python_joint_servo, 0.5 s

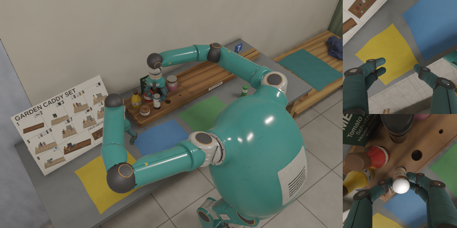R joints 112 27 -68 74 -91 96 33, 528 46 926, 1 0 -100, -79 -61 -1, 25, tips 0 -21 144, 12 21 146, -12 21 146. L joints 111 109 -74 122 -69 92 -97, 380 372 1003, 1 -1 -100, -72 -69 0, 60, tips 0 39 146, 12 -38 146, -12 -38 147. Torso joints 413. Base. Camera -344 790 2074, 48 -47 -74, -70 -71 0
right.servo_j([1.957, 0.479, -1.190, 1.294, -1.582, 1.671, 0.580])
right.gripper.move(0.025)
right.move_thumb(0.000, -0.021, 0.144)
right.move_index(0.012, 0.021, 0.146)
right.move_middle(-0.012, 0.021, 0.146)
left.servo_j([1.942, 1.907, -1.300, 2.132, -1.210, 1.606, -1.691])
left.gripper.move(0.060)
left.move_thumb(0.000, 0.039, 0.146)
left.move_index(0.012, -0.038, 0.146)
left.move_middle(-0.012, -0.038, 0.147)
torso.move(0.413)
base.move(0.000, 0.000, 0.000)

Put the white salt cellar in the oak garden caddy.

right.servo_j([1.941, 0.475, -1.199, 1.302, -1.594, 1.656, 0.586])
right.gripper.move(0.011)
right.move_thumb(0.000, -0.006, 0.139)
right.move_index(0.012, 0.009, 0.142)
right.move_middle(-0.012, 0.009, 0.142)
left.move_thumb(0.000, 0.040, 0.146)
left.move_index(0.012, -0.039, 0.146)
